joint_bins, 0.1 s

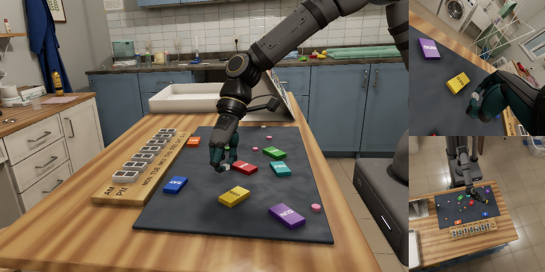R joints 15 20 12 108 44 45 -95, 482 70 50, -1 0 -100, 47 88 -1, 6, tips 15 25 91, 15 50 92, 5 37 57. Torso joints 504. Base. Camera 418 627 332, 17 -92 -34, -99 -16 -6

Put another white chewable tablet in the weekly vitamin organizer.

118 136 120 115 122 118 156 8 128 128 128 128 128 128 128 128 128 128 128 128 128
